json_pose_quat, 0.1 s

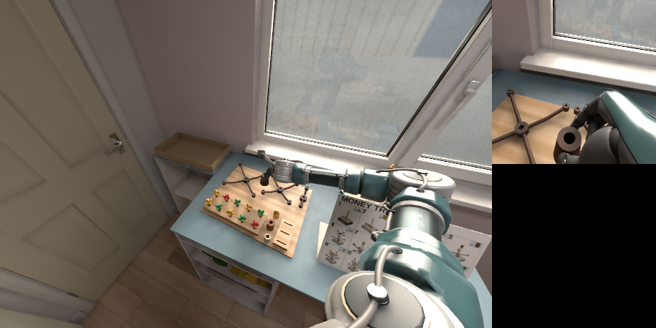R 565 -411 1069, 44 22 -87, 47 -88 1, 17, tips 15 23 124, 16 67 125, 6 44 65, -10 41 57, -21 40 52. Base. Head -30 40. Camera 127 -49 1614, 66 -38 -64, -50 -87 0
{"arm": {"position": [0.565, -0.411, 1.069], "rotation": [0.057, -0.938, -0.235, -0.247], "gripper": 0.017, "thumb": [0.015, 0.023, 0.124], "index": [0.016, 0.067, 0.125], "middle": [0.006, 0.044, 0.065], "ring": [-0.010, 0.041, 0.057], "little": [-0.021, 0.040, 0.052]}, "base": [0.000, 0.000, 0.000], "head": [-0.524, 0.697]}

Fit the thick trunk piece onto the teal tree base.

{"arm": {"position": [0.542, -0.444, 1.086], "rotation": [0.035, -0.955, -0.161, -0.248], "gripper": 0.003, "thumb": [0.017, 0.041, 0.120], "index": [0.018, 0.049, 0.120], "middle": [0.006, 0.044, 0.064], "little": [-0.021, 0.041, 0.051]}}
